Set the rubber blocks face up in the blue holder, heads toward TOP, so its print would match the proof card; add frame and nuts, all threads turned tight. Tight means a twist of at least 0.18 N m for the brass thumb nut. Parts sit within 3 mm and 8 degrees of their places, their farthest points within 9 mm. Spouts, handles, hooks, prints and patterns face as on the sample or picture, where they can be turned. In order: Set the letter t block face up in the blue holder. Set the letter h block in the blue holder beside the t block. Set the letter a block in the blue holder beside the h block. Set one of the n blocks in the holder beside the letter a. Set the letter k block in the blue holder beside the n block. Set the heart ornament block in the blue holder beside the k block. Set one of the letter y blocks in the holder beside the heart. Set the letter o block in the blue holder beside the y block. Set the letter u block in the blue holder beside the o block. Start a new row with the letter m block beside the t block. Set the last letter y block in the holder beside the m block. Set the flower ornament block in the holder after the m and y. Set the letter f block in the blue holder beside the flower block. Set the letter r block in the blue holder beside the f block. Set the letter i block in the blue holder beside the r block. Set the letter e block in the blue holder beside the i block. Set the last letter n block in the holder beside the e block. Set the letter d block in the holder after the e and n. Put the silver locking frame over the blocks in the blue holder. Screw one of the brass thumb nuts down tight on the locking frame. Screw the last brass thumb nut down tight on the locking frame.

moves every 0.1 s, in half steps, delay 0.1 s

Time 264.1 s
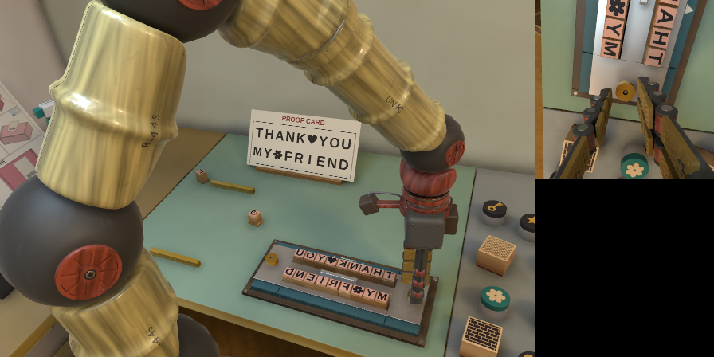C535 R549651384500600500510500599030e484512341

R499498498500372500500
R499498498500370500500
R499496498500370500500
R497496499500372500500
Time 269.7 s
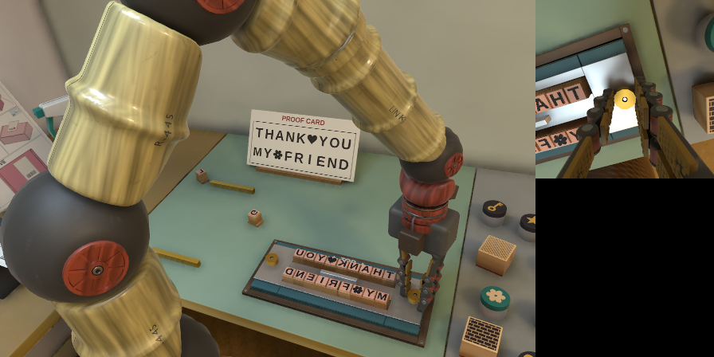C535 R549656385501600500576500434023e487513343

R495498498500502500510
R495498498500502500507
hold
hold
hold
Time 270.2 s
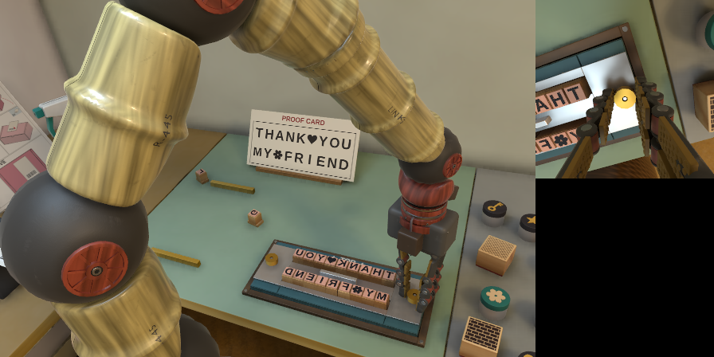C535 R549656385501600500575500434027e487513343

R499496498
R499494498
R499478498
R497462499500492500500
R497466499500452500500
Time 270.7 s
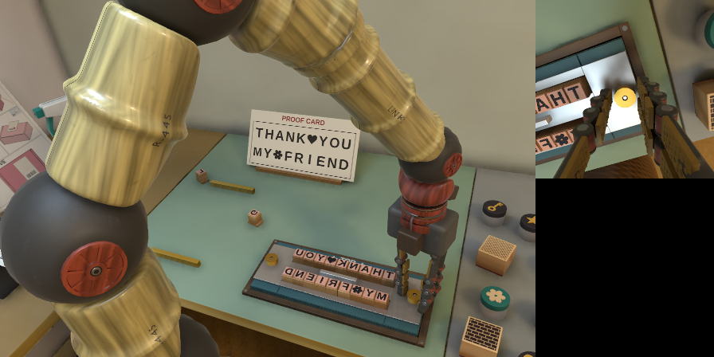C535 R549655385500600500575500433030e486513343

R497486497500406500500
R499498498500378500500
R499498498500370500500
R498496496500370500500
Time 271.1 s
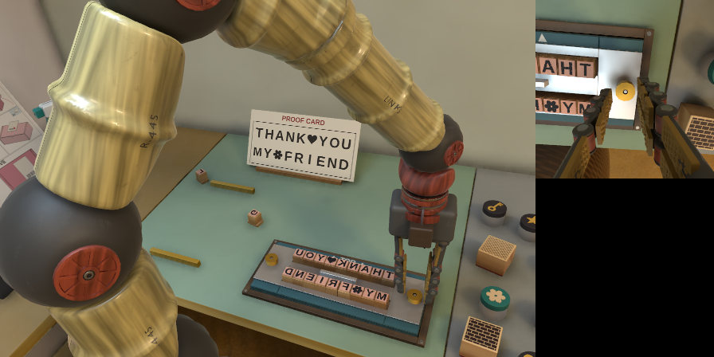C535 R549651385500600500598500480030e484512341

R498496496500370500500
R498496496500372500500
R499498498500372500500
R499498498500372500500
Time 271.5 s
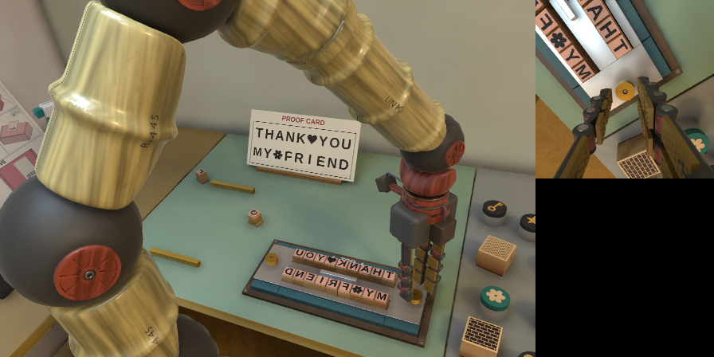C535 R549651384500600500577500564030e484512341

R499498498500370500500
R499496498500370500500
R499496498500370500500
R499496498500372500500
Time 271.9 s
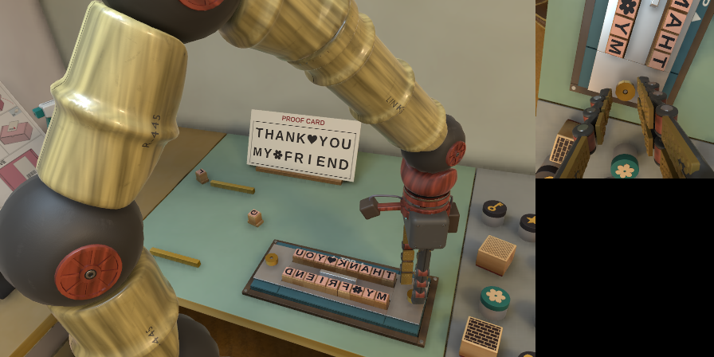C535 R549651384500600500499500600030e484512341

R499498498500372500500
R499498498500372500500
R497496499500370500500
R497496499500370500500
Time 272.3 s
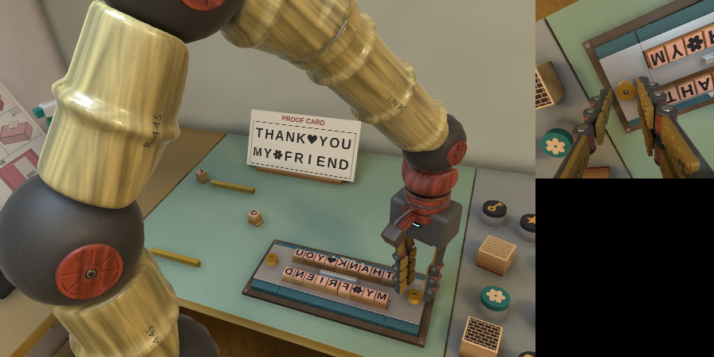C535 R549651384500600500422500562030e485512341

R497496499500370500500
R497498499500372500500
R498496501502372499500
R498496501502370499500
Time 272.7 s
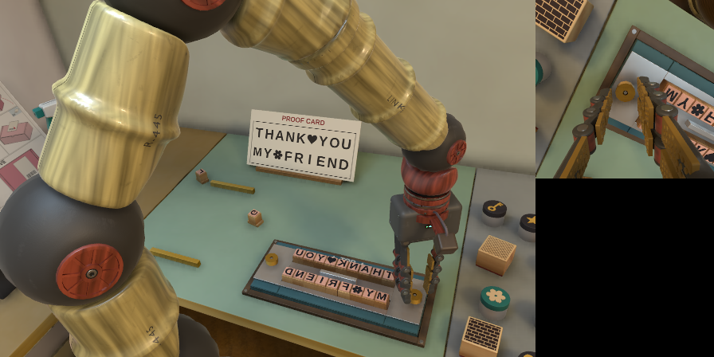C535 R549651385500600500402500478030e485512342

R497496499500370500500
R497498499500372500500
R497498499500372500500
R497498499500370500500
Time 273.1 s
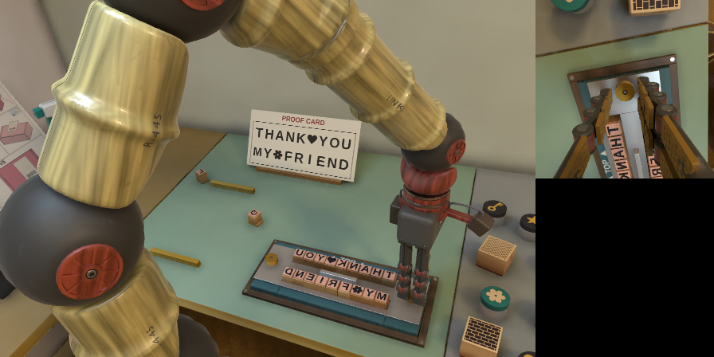C535 R549651385500600500455500411030e485512342

R497500497500378500500
R497514497502420499500
R497530497
R497526499500494500500
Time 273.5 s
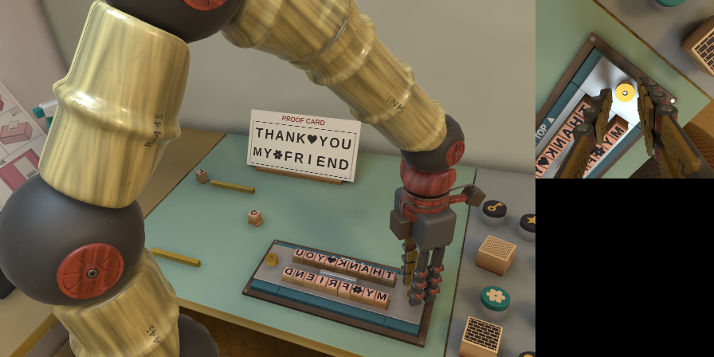C535 R549652385500600500531500405030e485512342

hold
hold
R497496497
hold
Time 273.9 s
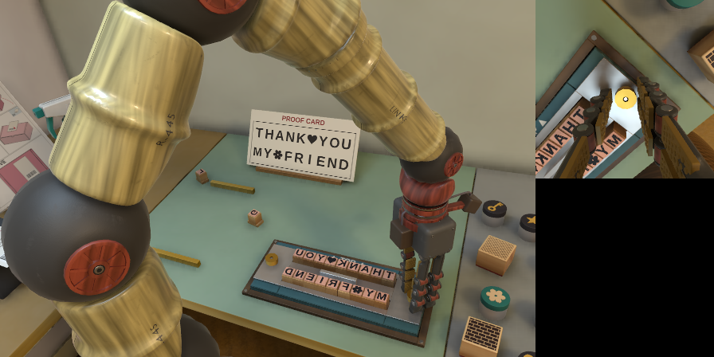C535 R549656385500600500533500406030e487514343

hold
hold
R499498498
hold
hold
R499496498
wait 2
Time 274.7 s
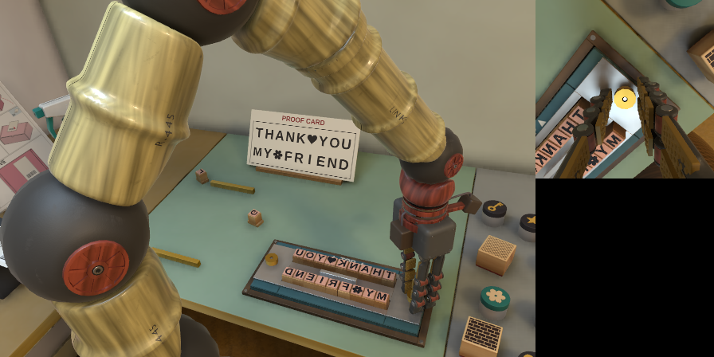C535 R549656385500600500533500406030e487514343

R497496499500502500484
hold
hold
R497496499500502500500
R497496499500508500500
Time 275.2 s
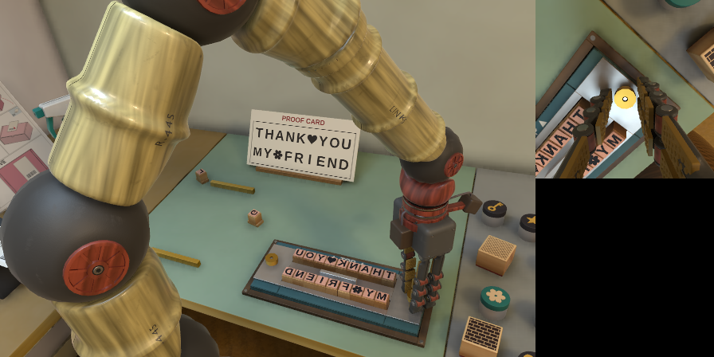C535 R549656385500600500532500405030e487514343

R499496498502522499500
R499496498502558499500
R499496498500592500500
R499496498500614500500
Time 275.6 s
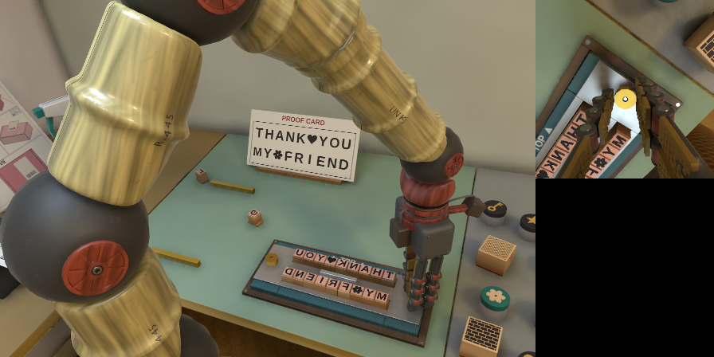C535 R549656385500600501515501401024e487514343

R499498498500618500500
R499498498500620500500
R499498498500620500500
R499498498500620500500
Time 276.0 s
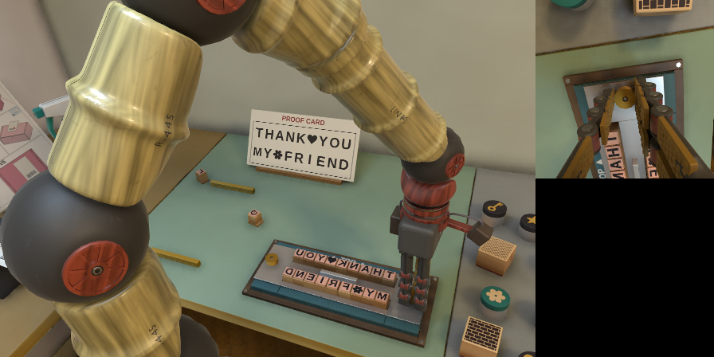C535 R549656385500600500440500420023e487514343

R499498498500620500500
R498498496500620500500
R497498499500620500500
R497496499500620500500
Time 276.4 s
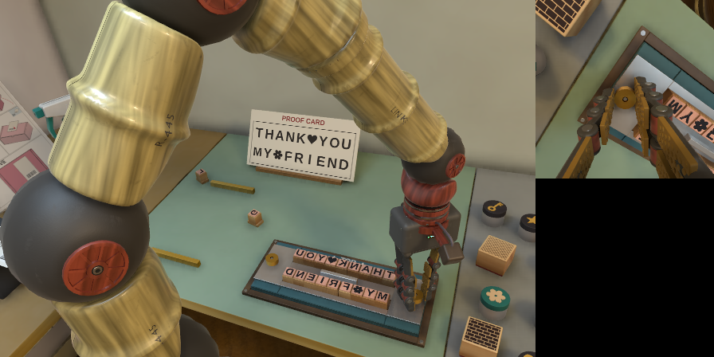C535 R549656384500600500401500488023e487514343

R499496498500622500500
R498496496500622500500
R499496498500620500500
R499498498500620500500
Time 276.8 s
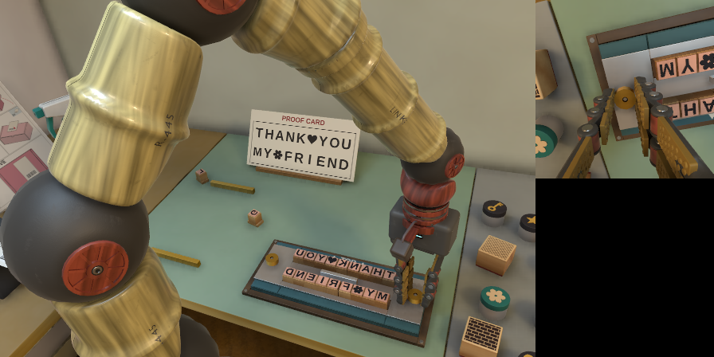C535 R549656384500600500424500565024e487514343

R498498496499622498500
R497498497499620498500
R499496498499620498500
R499496498500620500500
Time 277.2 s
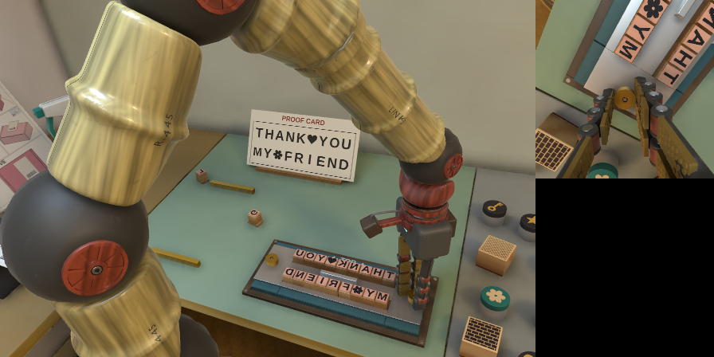C535 R549656385500600500495500600024e487514343

R499494498502620499500
R497496499500620500500
R499494498499620498500
R498496496500622500500
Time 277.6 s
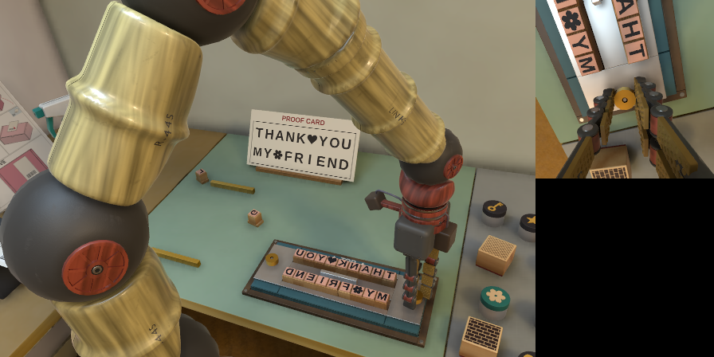C535 R549656385500600500569500572024e487514343

R497496499500614500500
R497496499500576500500
hold
hold
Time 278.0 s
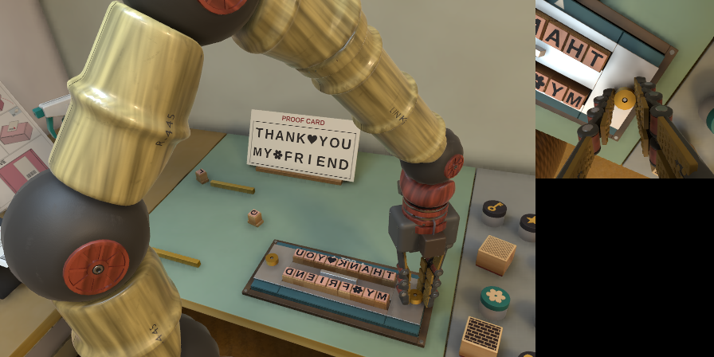C535 R549656385500600500600500509023e487514343

hold
R497494497500546500500
R497494497500590500500
R497494497500616500500
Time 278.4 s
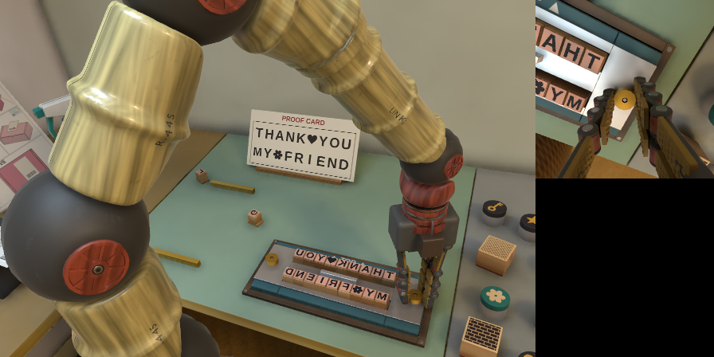C535 R549656385500600501600500499023e487514343

R499496498500608500500
R499496498500572500500
hold
hold
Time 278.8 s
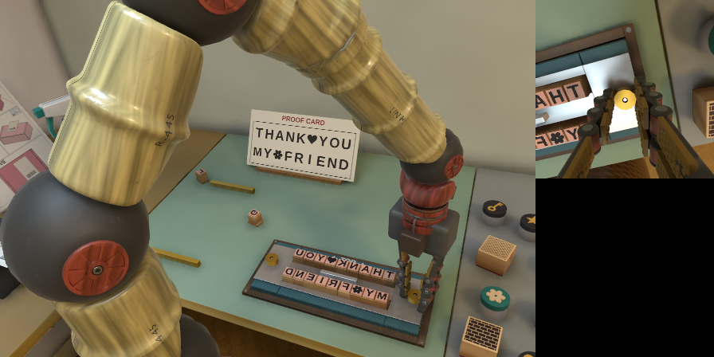C535 R549656385500600500577500436023e487514343

hold
R497494497500502500510
R497494497500502500507
hold
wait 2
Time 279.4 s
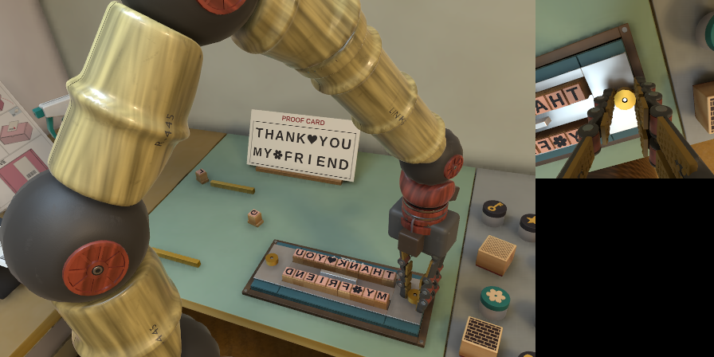C535 R549656385500600501575500434023e487514343

R497498499
R497488499498498501500
R497470499498496501500
R491456504500482500500
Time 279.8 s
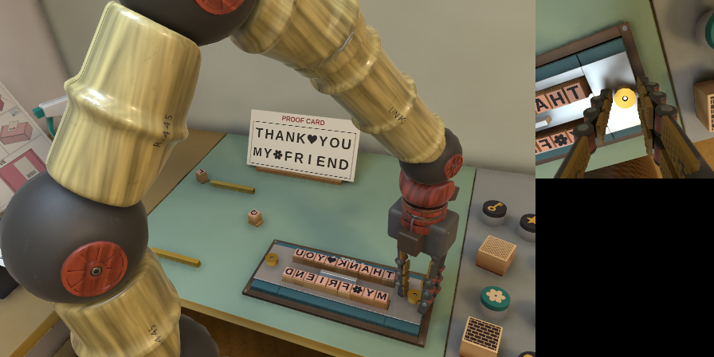C535 R549656385500600500575500434030e487514343

R477458507502460499500
R459470515500438500500
R447480522500424500500
R440488527500416500500
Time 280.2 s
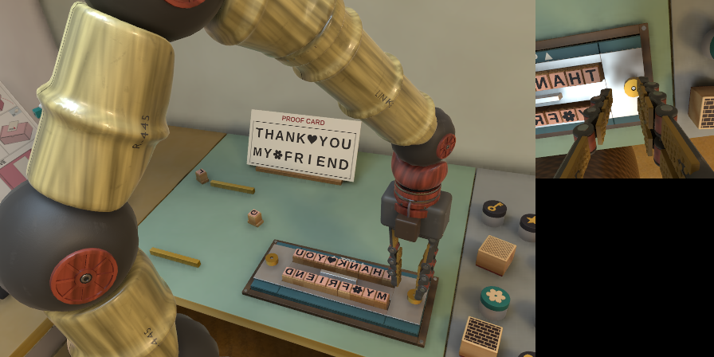C535 R545648386501600500589500454030e481511340

R438494528500410500500
R438496528501404502500
R435498527501400502500
R437496526501396502500
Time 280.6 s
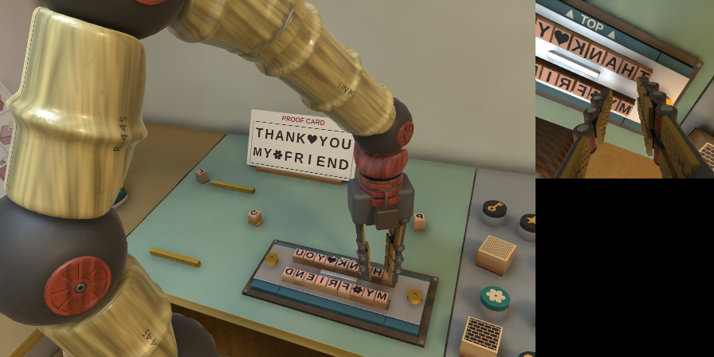C535 R533647392501600500599499514030e475510339

R435498527501392502500
R438498528501390502500
R438498528501388502500
R438496528501386502500
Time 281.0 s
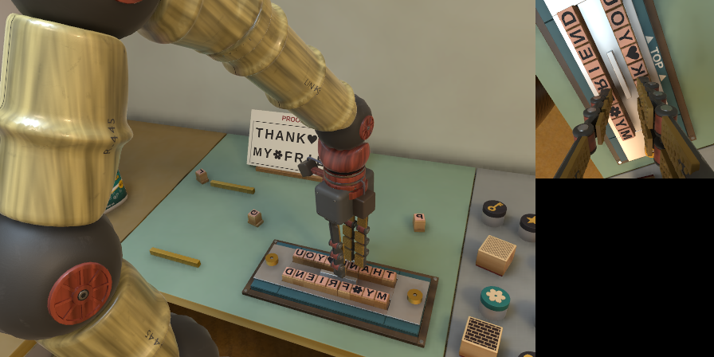C535 R520647398501600500564499577030e470509337

R438498528499386503500
R438498528501388502500
R438498528501390502500
R438496528501394502500
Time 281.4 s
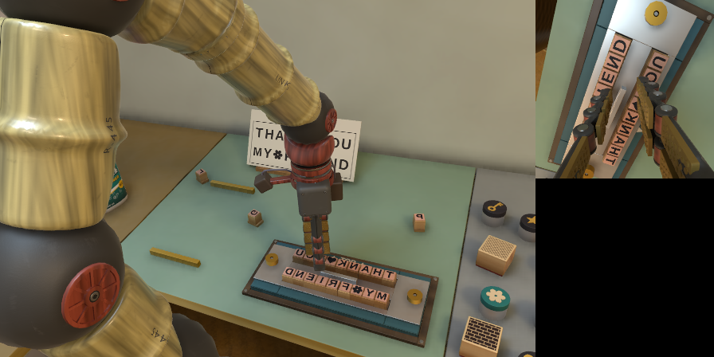C535 R508648404501600500491500600030e468509337

R440498527501396502500
R444500526501400502500
R449502524501404502500
R458502520501412502500
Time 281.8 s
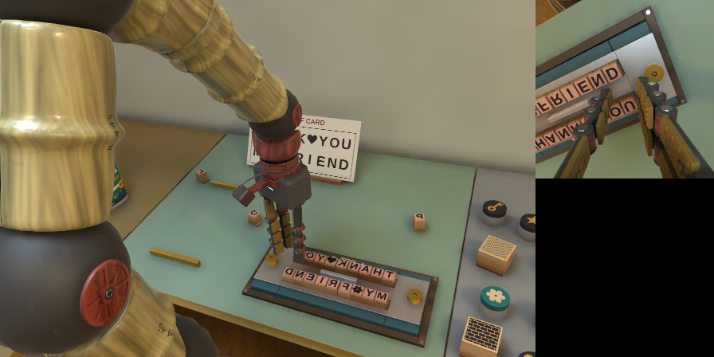C535 R496648410501600500427501569030e466509337

R466506517501418502500
R476510510501428502500
R487514505501442502500
R496512502501462502500
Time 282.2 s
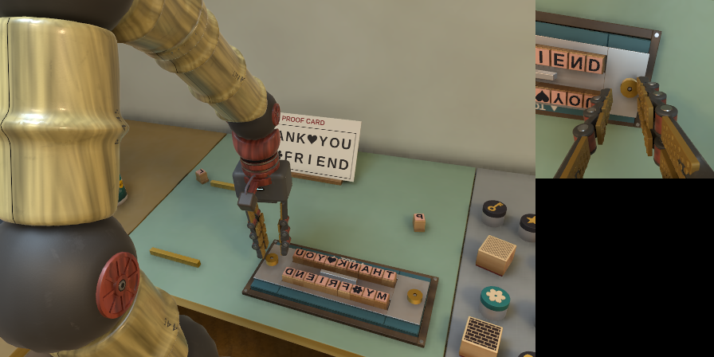C535 R488649413501600500402501518030e465509340

R499506498500482500500
hold
hold
hold
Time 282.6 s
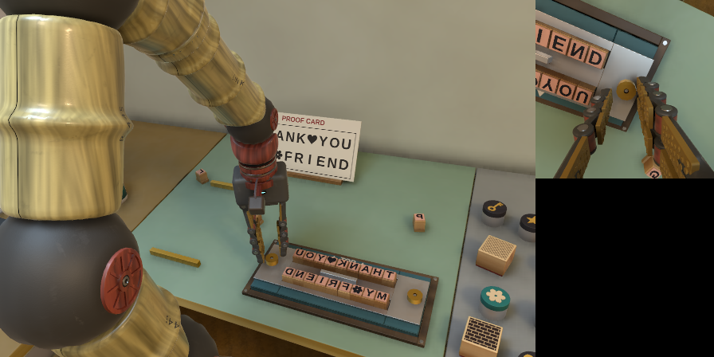C535 R488651414501600500400501501030e466510341

hold
hold
R502498499
R504498498
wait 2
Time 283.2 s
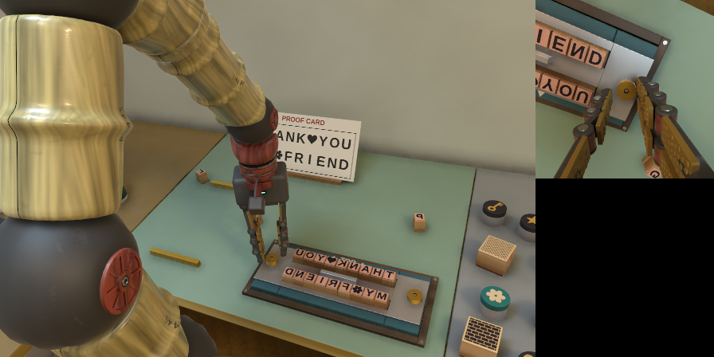C535 R488651414501600500400501501030e466510341

hold
R498502496
R496506495
R498514494
R498516496
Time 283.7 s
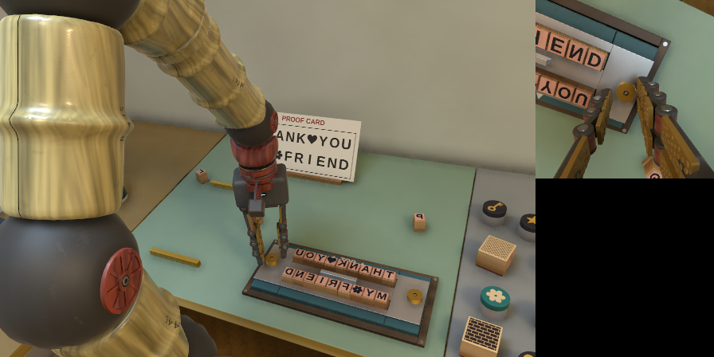C535 R488652413501600500400501501030e466510342

R501516497
R502512499
R502506499
hold
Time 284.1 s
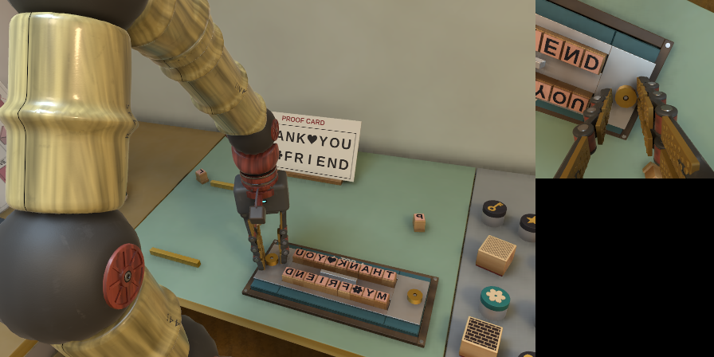C535 R488656413501600500400501501030e467511344

hold
R498496496501500502485
hold
hold
R501498497500502500500
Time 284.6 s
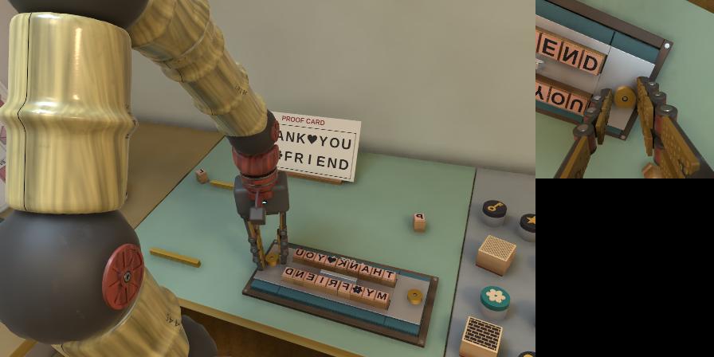C535 R487656413500600500400500501029e467511344

R501498497500508500500
R501498497500522500500
R501498497500554500500
R501498497500588500500
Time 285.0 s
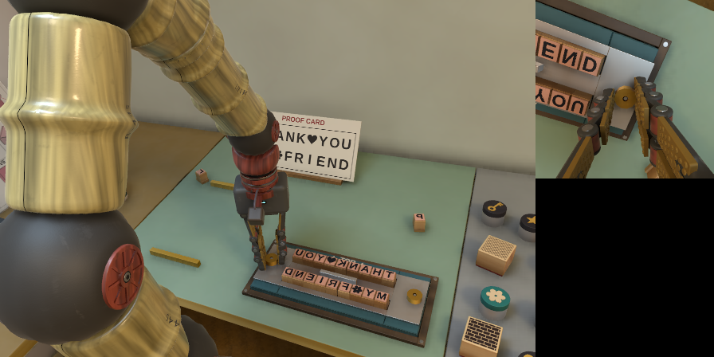C535 R487656413500600500400500507023e467511344

R501498497500606500500
R501498497500610500500
R501498497500612500500
R501498497500612500500
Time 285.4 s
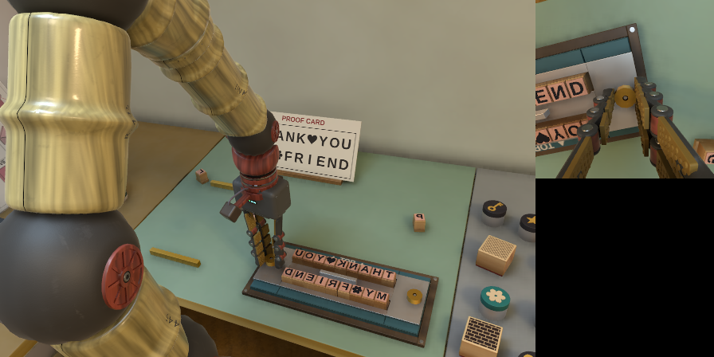C535 R487656413500600500425500566024e467511344

R501496497500612500500
R501496497500612500500
R501496497500614500500
R501498497500612500500
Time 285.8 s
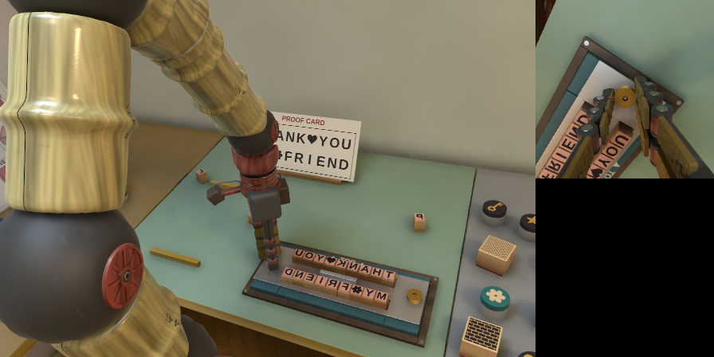C535 R487656413500600500490500600023e467511344

R501498497500612500500
R501498497499606498500
R501498497500570500500
R499498498502530499500
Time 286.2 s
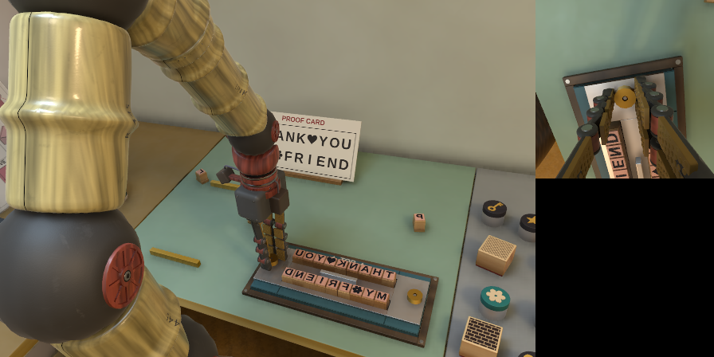C535 R487656413500600500561500579023e467511344

hold
hold
hold
R501496497500544500500
